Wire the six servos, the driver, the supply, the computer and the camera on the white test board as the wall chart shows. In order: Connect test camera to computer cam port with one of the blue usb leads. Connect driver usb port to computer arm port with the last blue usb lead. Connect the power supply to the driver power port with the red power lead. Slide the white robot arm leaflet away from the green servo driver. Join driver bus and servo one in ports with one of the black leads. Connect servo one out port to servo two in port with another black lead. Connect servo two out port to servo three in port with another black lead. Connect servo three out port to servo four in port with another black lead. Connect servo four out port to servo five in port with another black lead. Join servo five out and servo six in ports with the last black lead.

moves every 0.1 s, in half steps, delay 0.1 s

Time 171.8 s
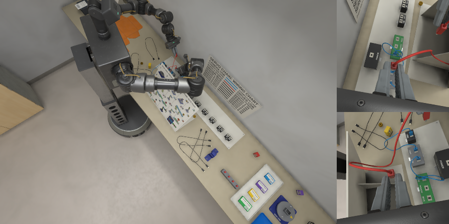C571 R536806440451579536576518562010e553720361 L536806474537581455422500437010e464755545

hold
hold
hold
hold
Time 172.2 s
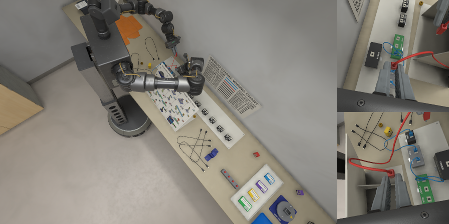C571 R536806441451580536576518562010e553720362 L535806475537581455423500437010e463755546

hold
hold
R519514506499500498500 L502512495498500501500
R540528511501500496500 L508526487497500503500
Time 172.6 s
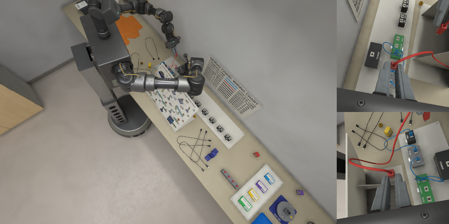C571 R536806441451580536576518562010e553720361 L535806475537581455423500437010e463755546

R562546514498500494500 L512544481496500506500
R574558516497500492500 L517552477495498504500
R572570512496500495500 L516560473497498503500
R557576505495500498500 L516558475
